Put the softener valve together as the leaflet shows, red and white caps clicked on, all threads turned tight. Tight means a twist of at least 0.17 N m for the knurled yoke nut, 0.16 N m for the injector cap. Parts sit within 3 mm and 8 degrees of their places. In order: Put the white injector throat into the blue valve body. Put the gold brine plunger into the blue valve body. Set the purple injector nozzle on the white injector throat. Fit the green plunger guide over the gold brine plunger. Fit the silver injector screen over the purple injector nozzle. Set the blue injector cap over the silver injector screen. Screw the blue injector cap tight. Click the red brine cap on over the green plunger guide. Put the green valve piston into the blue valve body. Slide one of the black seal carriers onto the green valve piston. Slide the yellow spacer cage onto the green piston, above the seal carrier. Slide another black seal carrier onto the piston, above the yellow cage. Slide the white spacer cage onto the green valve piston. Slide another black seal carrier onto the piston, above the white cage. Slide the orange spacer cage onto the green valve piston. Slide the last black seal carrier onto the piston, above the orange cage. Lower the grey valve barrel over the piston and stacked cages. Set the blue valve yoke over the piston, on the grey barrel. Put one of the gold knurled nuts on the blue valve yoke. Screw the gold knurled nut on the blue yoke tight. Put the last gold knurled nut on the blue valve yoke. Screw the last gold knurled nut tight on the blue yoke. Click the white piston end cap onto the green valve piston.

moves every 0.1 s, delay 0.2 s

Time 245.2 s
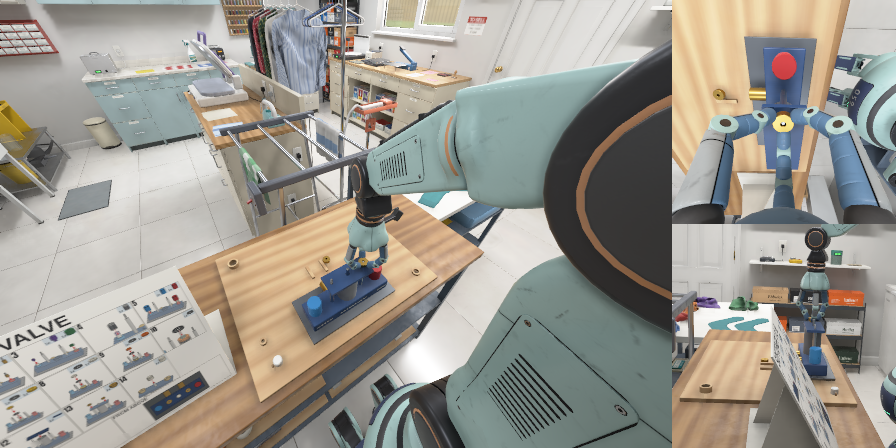C544 R519619336499600500506500400020t500481646i515509646m484509646e539511264

R500499500500550500500
R500499500500553500500
R500500500500553500500t500508497i489495495m509494495
R500500500500552500500t500509496i488494494m510493494
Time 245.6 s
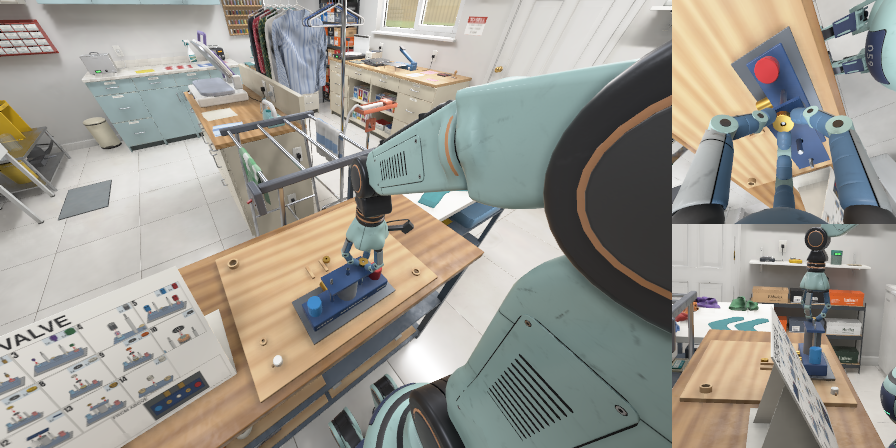C544 R518619336499600500448500415020t500481646i515508646m485509646e539511264

R500499499500552500500t500510496i487494493m511493494
R501499499500552500500
R501499500500553500500
R500499500500553500500t500509496
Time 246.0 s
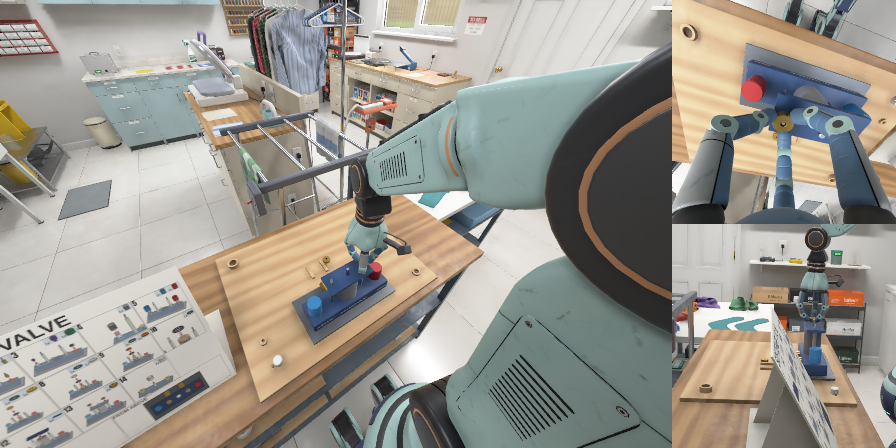C544 R518619336499600501403500477019t500482646i514508646m485509646e539511264

R500500499500552500500
R501500499500552500500
R501499499500553500500
R500499499500552500500
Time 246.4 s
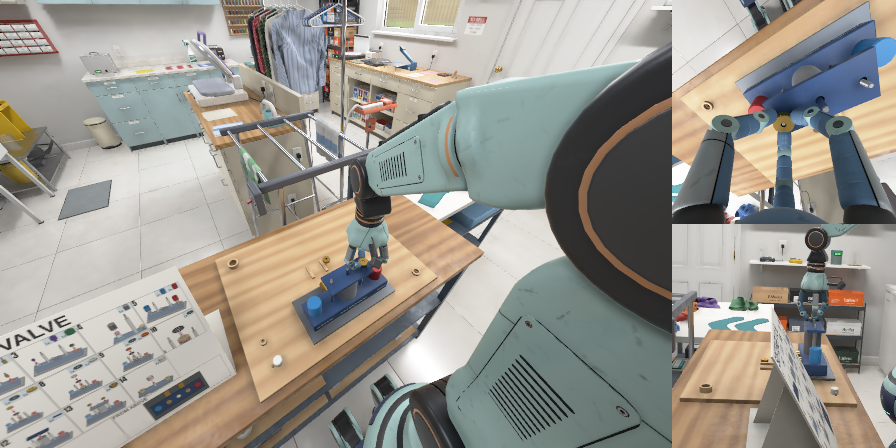C544 R518619336500600501415499553019t500482646i514509646m485510646e539511264

R500500499500552500500
R501500499500553501500
R501499499500553501500
R501499499499552500500
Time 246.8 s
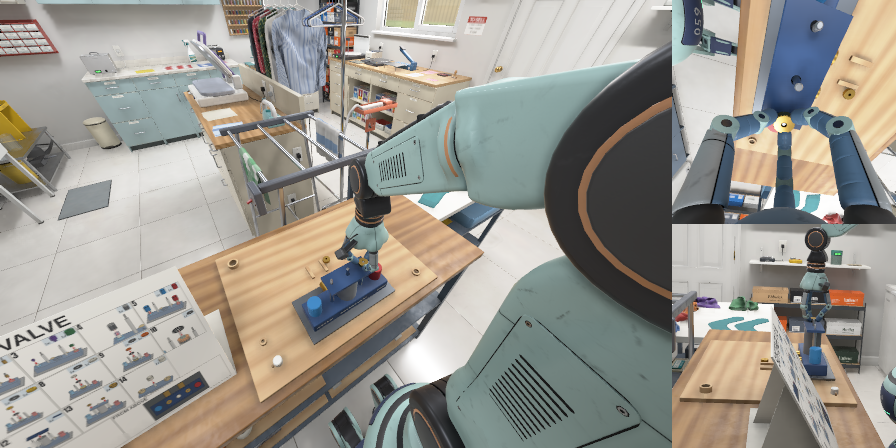C544 R518619336500600501477499597019t500483646i515509646m485510646e539511264

R500500499499552500500
R500500499500552500500i486493493m510491494
R500499499500552500500
R500500499500553500500
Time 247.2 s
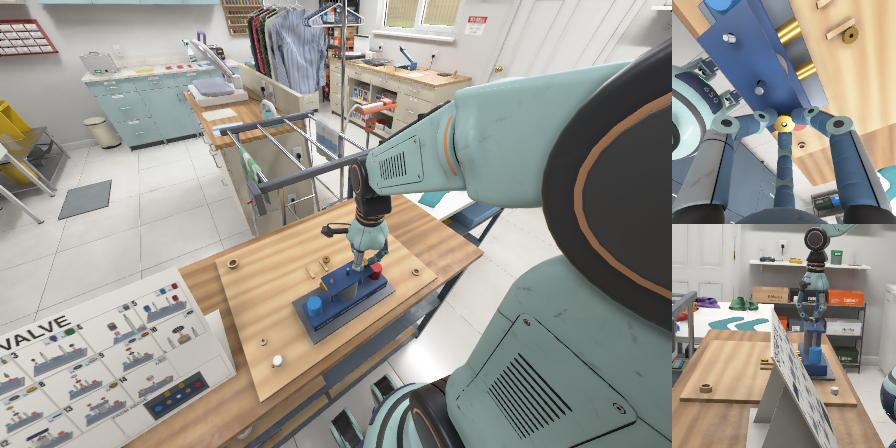C544 R518619336500600500545500589019t500483646i515509646m485510646e539511264

R500500499500553500500
R500499499500553500500
R500500499500553500500
R500500499500553500500
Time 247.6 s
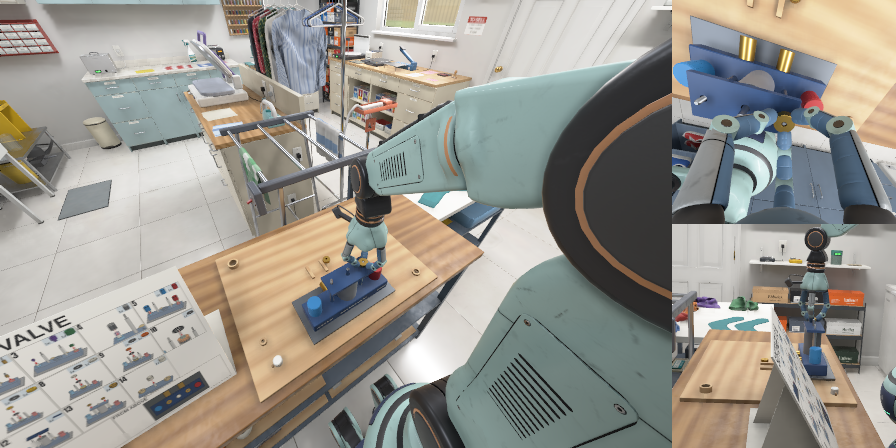C544 R518619336499600500595500531019t500483646i515509646m485509646e539511264

R500499499500553500500
R500500499500553500500
R500500499500552500500
R500500499500549500500
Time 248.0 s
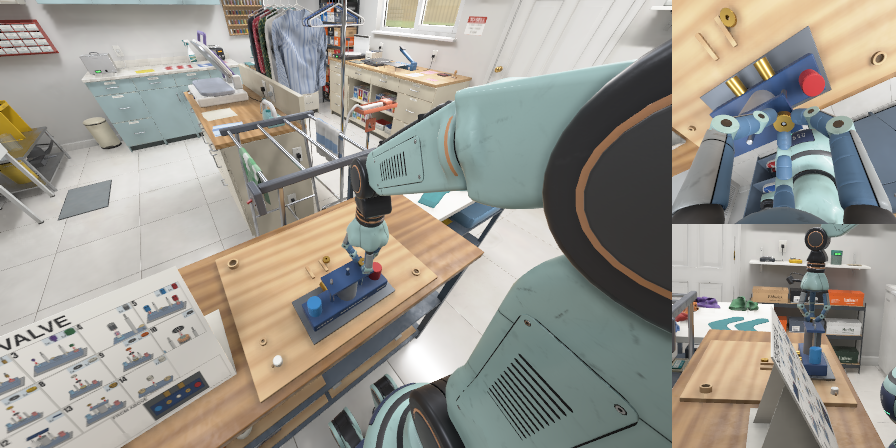C544 R518619336499600501584501446019t500482646i515509646m485509646e539511264

R500500499500531500500
R500499499500511500500
Ri487494493m511494494
hold
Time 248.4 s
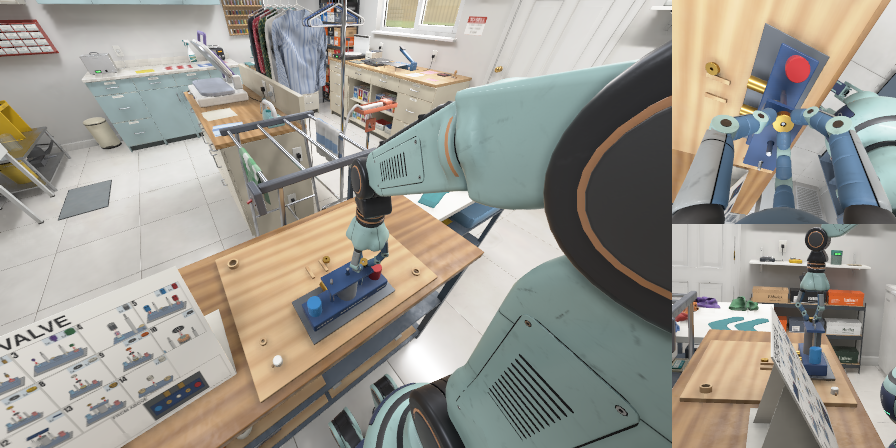C544 R519619336500600501542501409019t500482646i514509646m485508646e539511264

Rt500507497i490496495m508495496
Rt500502499i496498499m503498499
R500499499500497500500t500499500i501500500m499500500
R499499500500479500500t500497500i503502500m497501500
R499500500500459500500
R500500500500450500500
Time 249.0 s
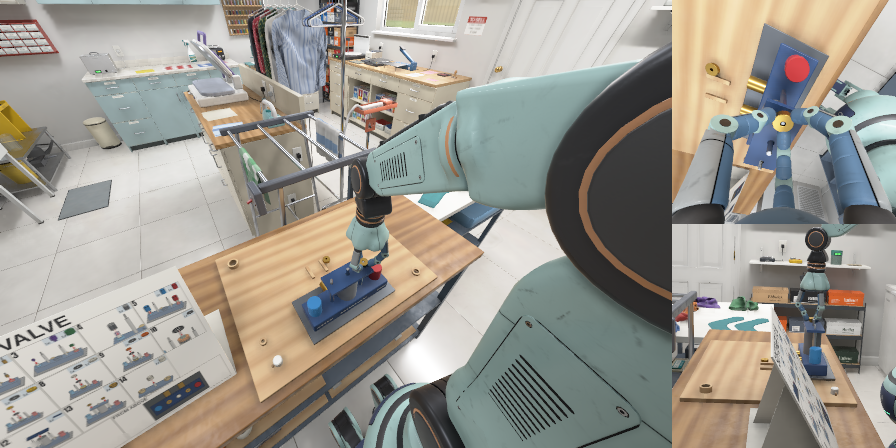C544 R519619336500600501543501410021t500480646i515509646m484509646e539511264

R500500500500447500500
R500500500500447500500i501500500
R500500500500447500500m500501500
R500500500500447500500i501500500
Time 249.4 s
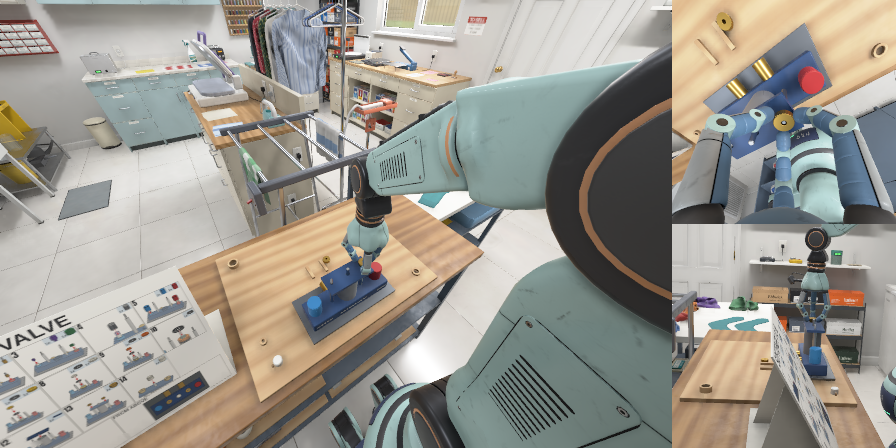C544 R518619336499600501591501458026t500478646i518511646m482510646e539511264

R500500500500448500500t500499500m499501500
R500500500500447500500i501500500
R500500500500448500500
R500500500500447500500
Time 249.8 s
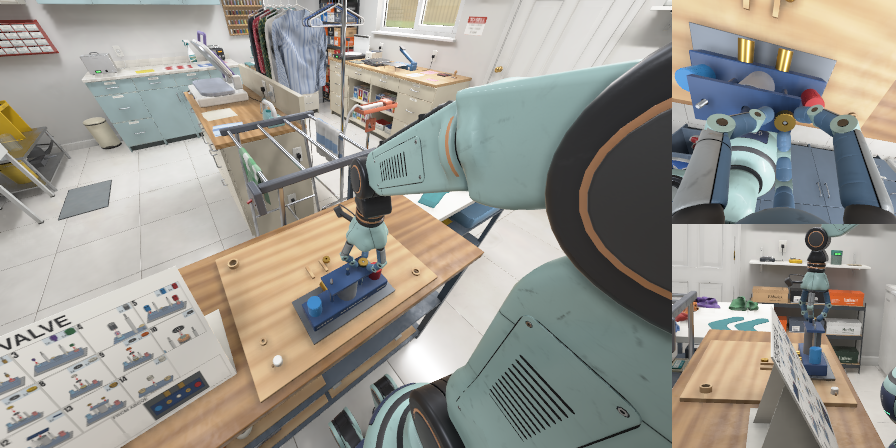C544 R518619336499600501594500535027t500478646i519511646m482510646e539511264

R500500500500447500500m499501501
R500500500500448500500
R500500500500448500500
R500500500500448500500
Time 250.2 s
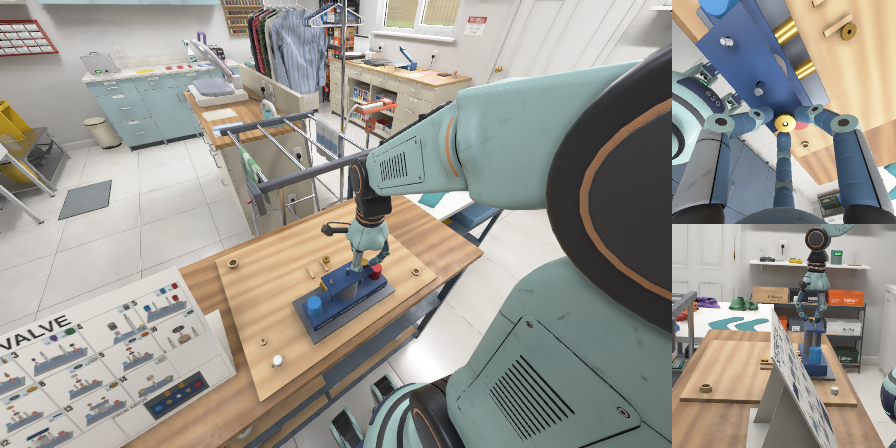C544 R518619336499600501549500587029t500477646i519511646m481511646e539511264

R500500500500447500500
R500500500500447500500
R500500500500448499500
R500500500500448499500
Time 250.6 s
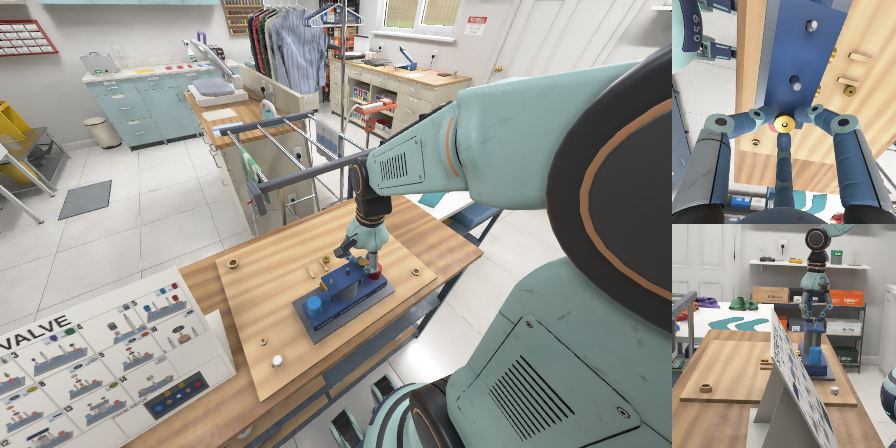C544 R518619336499600501464499593030t500477646i519511646m480512647e539511264

R500500500500447500500
R500500501500448500500
R500500500500447500500
R500500500500447500500
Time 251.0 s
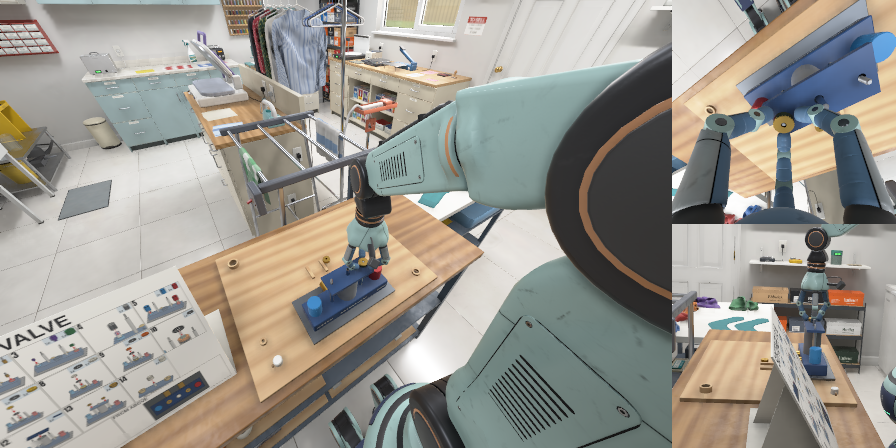C544 R518619336500600500413500549030t500477646i519511646m480512647e539511264

R500500500500447500500
R500500500500447500500
R500500500500447500500
R500500500500448500500
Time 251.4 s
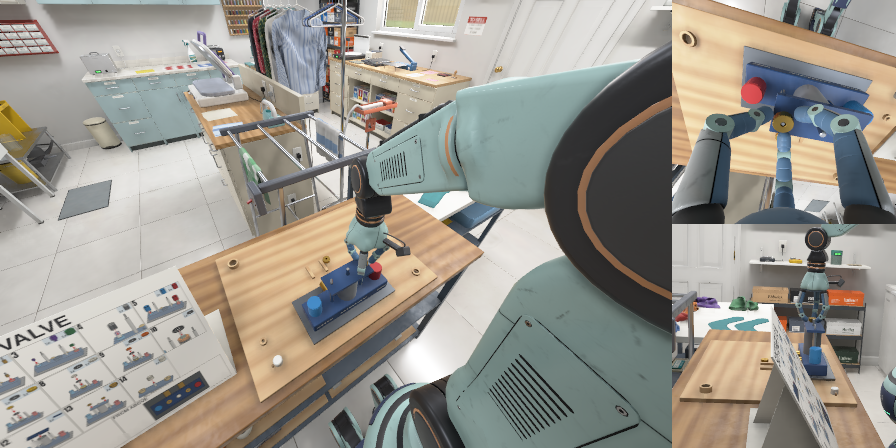C544 R518619336499600500404499472030t500477646i519511646m480512647e539511264

R500500500500448500500m501499499
R500500500500448500500t500503499i496498498m505497498
R500500500500450500500t500504500i497498500m504498500
R500500500500469500500
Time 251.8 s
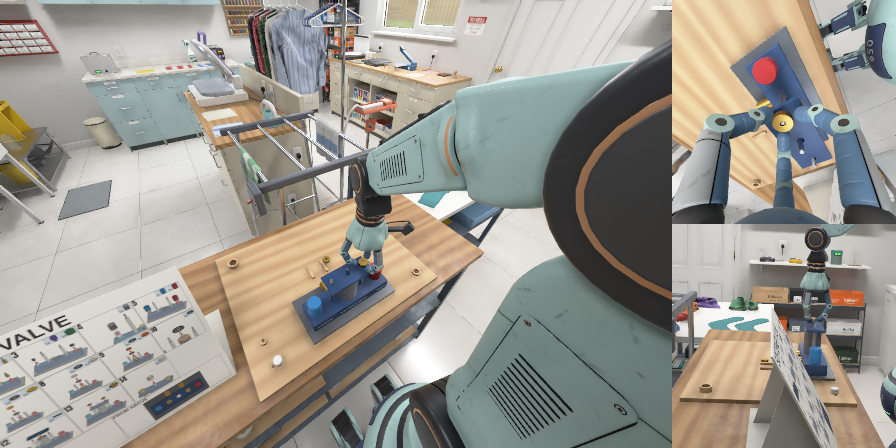C544 R518619336499600500461500408029t500477646i519511646m480512647e539511264

R500500500500489500500t500498501i498499501m502499501
Rt500501500i499500500m501499500
Rt500506498i495497498m506496497
Rt500510496i490494494m511494494
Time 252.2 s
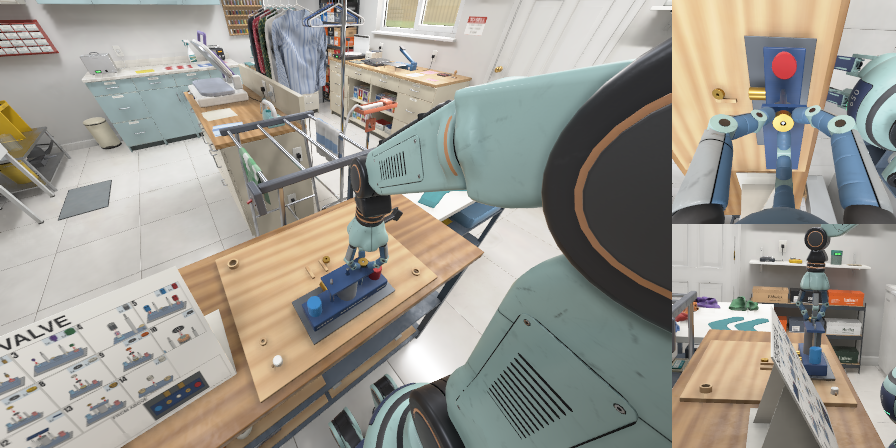C544 R518619336500600500508500400023t500479647i517510646m483510647e539511265

Rt500510495i488493493m513493493
R500500500500503500500
R500499500500521500500
R500499500500541500500i490494495
R500499500500551500500m511493494
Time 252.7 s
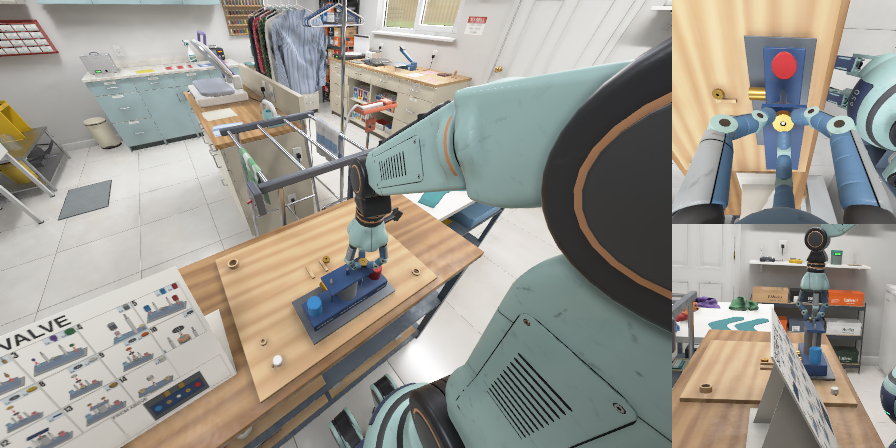C544 R518619336500600500507500400020t500481646i515509645m485509646e539511265

R500499500500553500500
R501499500500552500500
R501499499500552500500
R501499499500552500500
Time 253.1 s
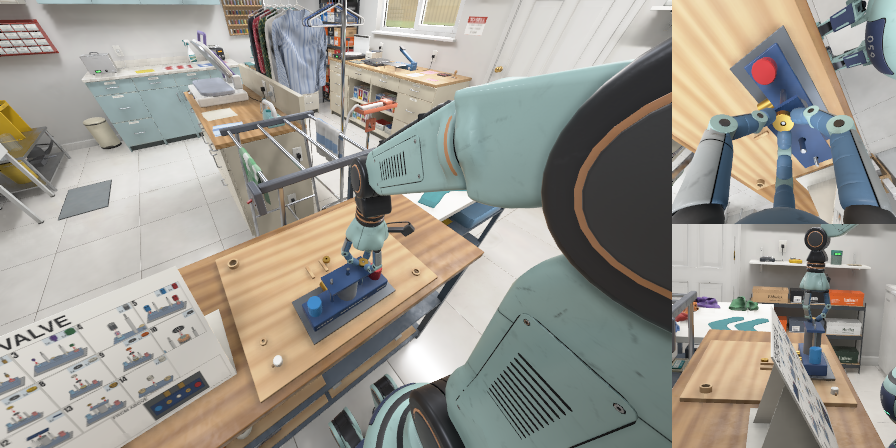C544 R518619336499600500441500419020t500481646i515508645m486509646e539511265

R501499499500553499500i488495495m511492494
R501499499500553499500
R501499499500552500500
R501499499500553500500
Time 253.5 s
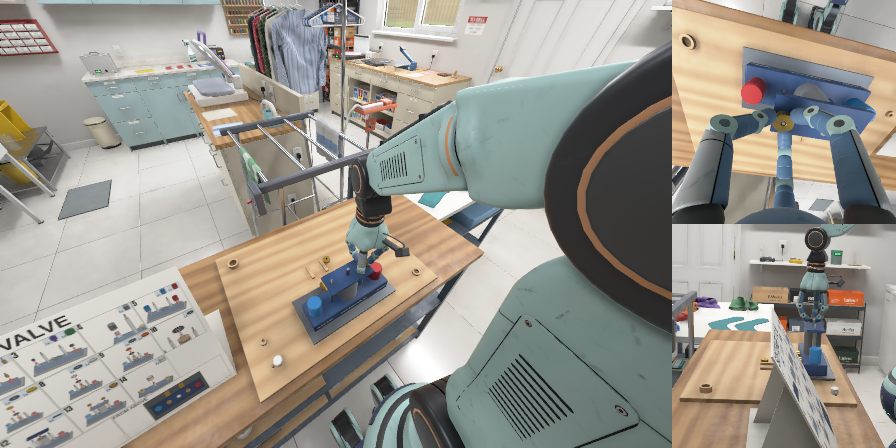C544 R518619336500600501401500486020t500482645i515508645m485510646e539511264

R501500499500552500500
R500500499500552500500
R500499499500552500500
R501499499500552500500t500508497i488495494m511491493
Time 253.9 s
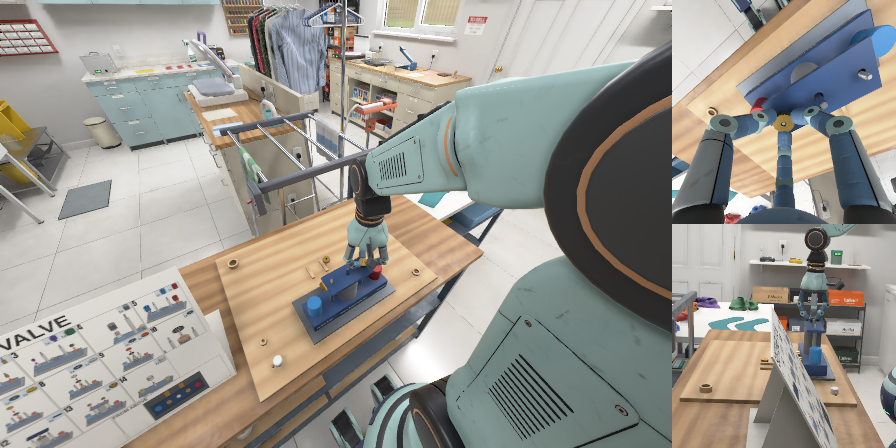C544 R518619336500600501420499560019t500482645i515509646m485510646e539511264

R501499499500553500500
R500499499500553501500
R500499499500553501500
R500499499499553500500
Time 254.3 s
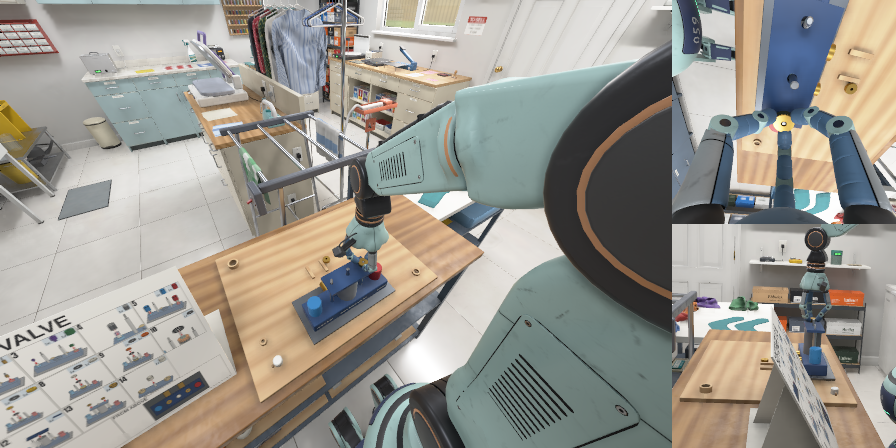C544 R518619336500600501486499599019t500482646i515509646m485510646e539511264

R500499499499553500500
R500499499500552500500
R500499498500552500500
R500499499500553500500
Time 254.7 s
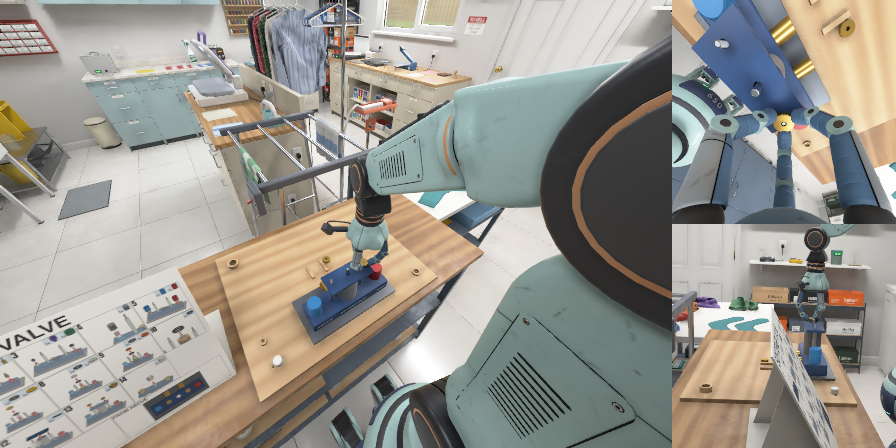C544 R518619336499600500552500585019t500482646i515509646m485509646e539511265

R500499499500553500500i487495493
R500499499500553500500
R500499499500552500500
R499499499500552500500
